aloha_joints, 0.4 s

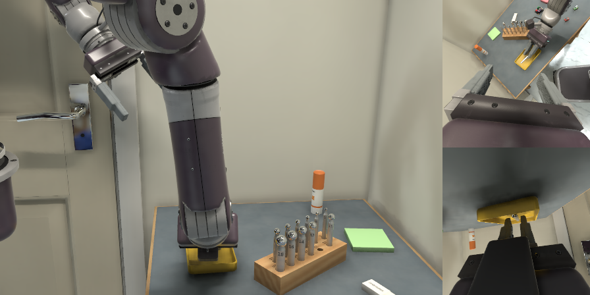R joints 12 37 77 60 -56 -47 -173, 485 -138 829, 60 50 -62, -64 77 -1, 20. L joints -3 32 4 112 73 42 14, 485 23 1071, 20 -65 -73, -91 16 -39, 94. Torso joints 778. Camera -69 -622 1233, 74 61 -29, 64 -77 0
[-0.054, 0.555, 0.064, 1.955, 1.273, 0.734, 0.249, 1.00, 0.205, 0.642, 1.338, 1.039, -0.978, -0.826, -3.026, 0.21, 0.778]

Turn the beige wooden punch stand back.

[-0.054, 0.555, 0.064, 1.954, 1.273, 0.734, 0.249, 1.00, 0.183, 0.425, 1.351, 1.264, -0.886, -0.788, -2.793, 0.21, 0.778]
